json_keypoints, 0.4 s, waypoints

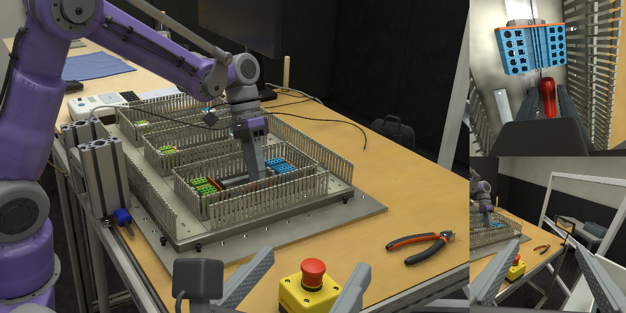R 486 -62 298, 23 97 -7, 96 -22 17, 80. L 309 504 46, 28 -29 -92, 64 -66 40, 26. Camera 520 -428 593, -24 86 -45, 96 27 0
{"right": {"points": [458.4, -178.7, 306.0, 438.3, -51.3, 289.0, 534.4, -73.2, 306.2]}, "left": {"points": [275.7, 538.9, 155.8, 323.5, 489.2, 54.8, 294.0, 519.6, 36.5]}}

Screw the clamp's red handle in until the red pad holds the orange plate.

{"right": {"points": [458.5, -179.1, 305.7, 438.4, -51.7, 288.8, 534.5, -73.6, 305.9]}, "left": {"points": [324.6, 489.1, 165.8, 328.4, 484.8, 43.7, 296.6, 517.6, 50.3]}}
